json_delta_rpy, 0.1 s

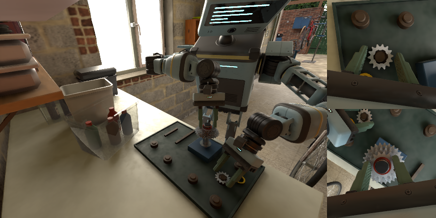R 538 61 149, 32 17 -93, 47 -88 0, 42. L 646 159 36, 47 -37 -80, -62 -79 0, 55. Base. Camera 1036 187 480, -74 -49 -46, -53 85 -5

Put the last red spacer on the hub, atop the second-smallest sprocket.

{"right": {"grip": 0.41}, "left": {"grip": 0.36}}
